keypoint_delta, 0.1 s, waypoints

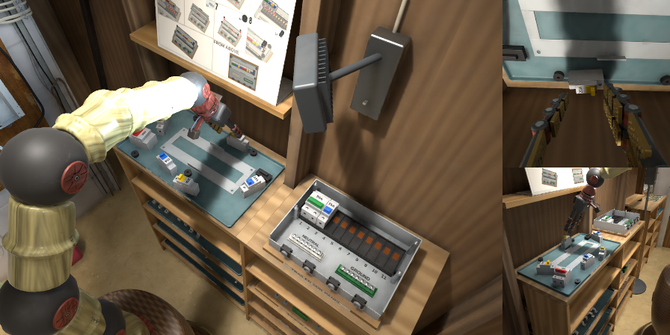R -79 796 767, 25 89 38, -84 0 54, 55. Base. Camera 919, -1 79 61, 100 1 0

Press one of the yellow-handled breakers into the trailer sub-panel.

R500500500502500499502501499 B500501500
